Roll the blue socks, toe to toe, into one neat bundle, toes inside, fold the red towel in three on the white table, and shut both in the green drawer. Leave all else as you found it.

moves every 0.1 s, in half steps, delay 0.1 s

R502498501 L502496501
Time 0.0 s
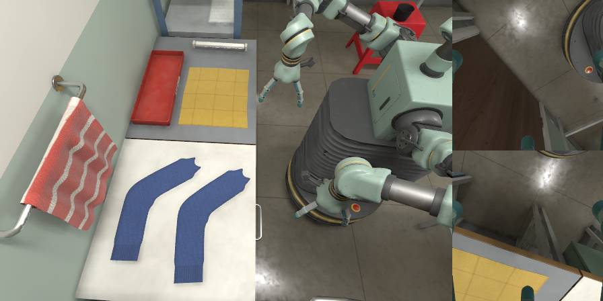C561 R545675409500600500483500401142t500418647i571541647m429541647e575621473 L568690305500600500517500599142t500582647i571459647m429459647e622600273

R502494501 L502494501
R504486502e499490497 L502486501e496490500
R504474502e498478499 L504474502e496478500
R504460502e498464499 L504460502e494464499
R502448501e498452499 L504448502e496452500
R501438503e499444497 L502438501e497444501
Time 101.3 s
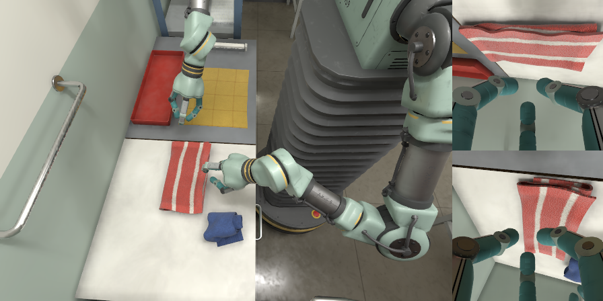C561 R464658365472589463585505448024t500480647i517510646m483510646e496566443 L490663320435571528517549415024t500520647i518490647m482490647e598636275

B441505544
B442505543
B450505538
B462503529
B477502517
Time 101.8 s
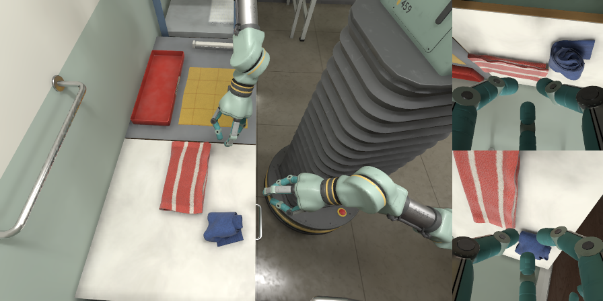C561 R500656345477588460592506461024t500480647i517510646m483510646e516566427 L532661304431570518529550418024t500520647i518490647m482490647e639636276

hold
hold
hold
hold
hold
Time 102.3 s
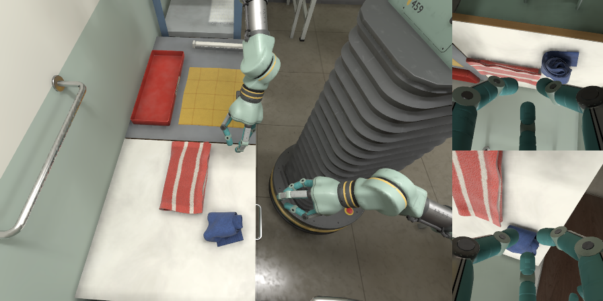C561 R501658343479589459592505462024t500480647i517510646m483510646e517566426 L534663303431571517531549419024t500520647i518490647m482490647e642636277

hold
hold
hold
hold
hold
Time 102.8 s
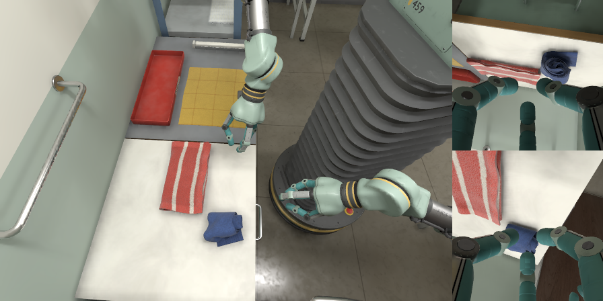C561 R503657343478589459592506462024t500480647i517510646m483510646e517566426 L536662303431570517531550419024t500520647i518490647m482490647e643636277

hold
hold
hold
R503500503 L503500503
R501510504e500514497 L500510503e494514500
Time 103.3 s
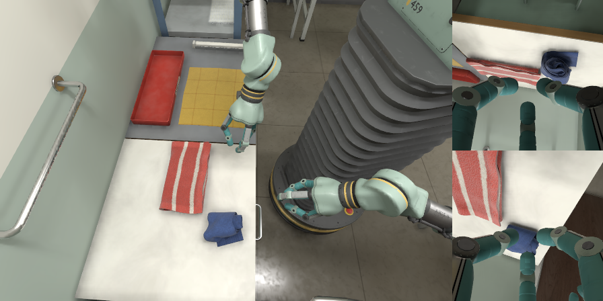C561 R502657343478589459592505462024t500480647i517510646m483510646e517566426 L535662303431570517531550419024t500520647i518490647m482490647e643636277

R500528503e500532497 L500528503e494532500
R501548501e500552497 L500546503e494548500
R503562503e500566497 L501562501e499558501
R503562503e501566499 L501562501e499560501
R503558503e501564499 L503560503e499558501
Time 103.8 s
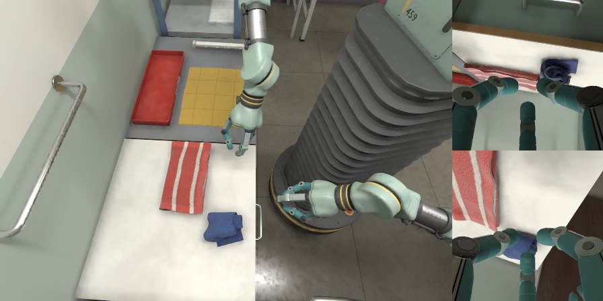C561 R502666343478589459593505462024t500480647i517510646m483510646e518575426 L535670303431570517531550419024t500520647i518490647m482490647e643644277

R503552503e501558499 L503552503e496556499
R501550501e500554497 L503548503e496556499
R501540501e499546499 L501540501e493554496
R501526501 L501524501e492542494
hold
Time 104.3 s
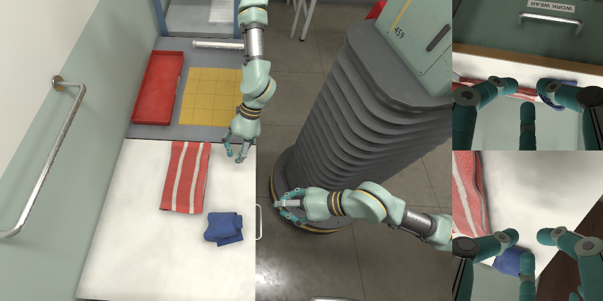C561 R502677343478589459592505462024t500480647i517510646m483510646e517586426 L535681303431570517531550419024t500520647i518490647m482490647e643655277

L501500501
hold
hold
hold
R503500503
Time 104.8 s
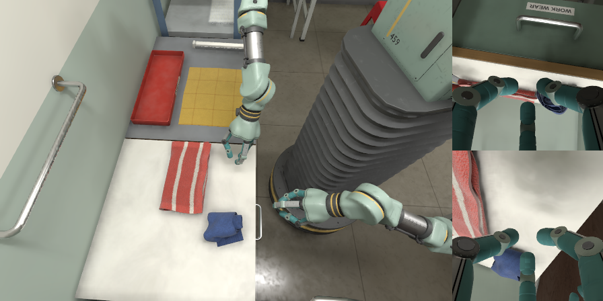C561 R502677343478589459592505462024t500480647i517510646m483510646e517586426 L535682303431570517531550419024t500520647i518490647m482490647e643656276

L501504501t500506500i505497500m495497500
L503518503
L501540504
L503572506i502499500
L500594506
L497608506e508524545
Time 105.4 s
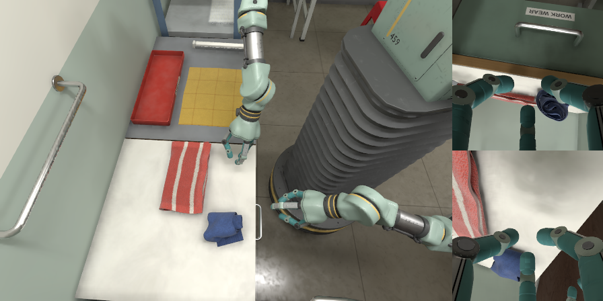C561 R502677343478589459592505462024t500480647i517510646m483510646e517586426 L535690303431570517531550419035t500526647i522487647m478487647e645658280

L490604504
L484592504
L480574502
L482554504
L486534503
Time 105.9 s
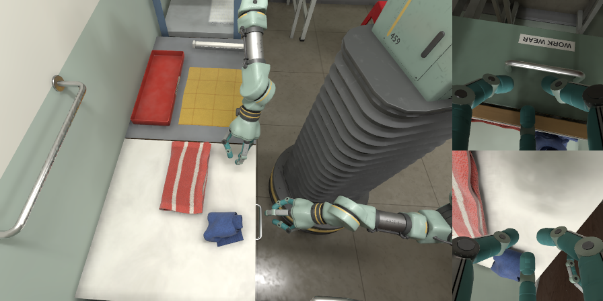C561 R502677343478589459592505462024t500480647i517510646m483510646e517586426 L533708304431570517531550419036t500526647i522487647m477487647e644661286

L494518503
hold
hold
hold
L494502503t500497500i498501500m503502500
L489508503t500495500i496503500m505503500
